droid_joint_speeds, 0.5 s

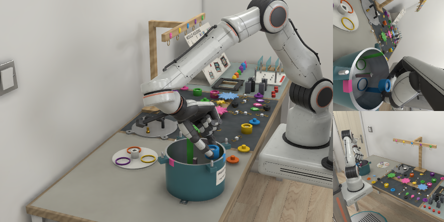R joints -55 30 91 -59 137 72, 300 322 149, -55 -11 -83, 17 -99 2, 22, tips 21 37 176, 21 97 177, 9 64 89, -14 60 80, -31 59 73. Torso joints 460. Base. Camera -167 1509 790, 43 -82 -37, -89 -46 -3

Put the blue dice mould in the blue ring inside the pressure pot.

[0.00, 0.03, 0.03, 0.08, -0.11, 0.08, 0.95, 0.000, 0.000, 0.000, 0.000, 0.000, 0.000, 0.000, 0.000, 0.000, 0.000, 0.000, 0.000, 0.000, 0.000, 0.000, 0.000, 0.000, 0.000, 0.000]
